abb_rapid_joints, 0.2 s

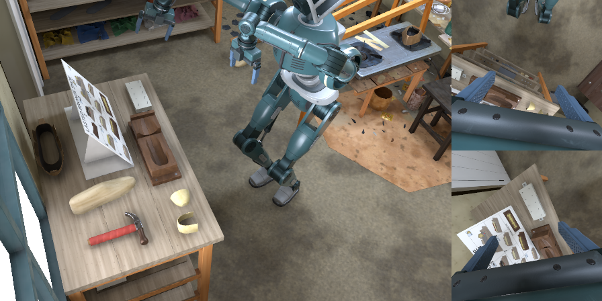R joints 121 50 -98 78 -90 101 147, 545 -369 349, 27 -18 -95, -80 50 -32, 110. L joints 132 17 -100 84 -51 97 -114, 415 36 367, 0 0 -100, 0 100 0, 110. Torso joints 353. Base. Camera 1360 949 1476, -45 -46 -77, -76 64 7
T_ROB_R: MoveAbsJ [121.5,49.8,-98.2,77.7,-90.4,100.5,146.7], vmax, fine, tool0;
T_ROB_R: g_MoveTo 110.0;
T_ROB_L: MoveAbsJ [131.5,16.8,-100.4,83.7,-50.9,97.0,-114.3], vmax, fine, tool0;
T_ROB_L: g_MoveTo 110.0;
Set_torso [353.1];
Set_base [0.0,0.0,0.0];

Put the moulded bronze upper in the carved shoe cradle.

T_ROB_R: MoveAbsJ [121.5,49.8,-98.1,77.8,-90.3,100.5,146.7], vmax, fine, tool0;
T_ROB_L: MoveAbsJ [131.6,16.9,-100.4,83.8,-50.9,97.0,-114.3], vmax, fine, tool0;
Set_base [-7.0,-26.2,2.1];
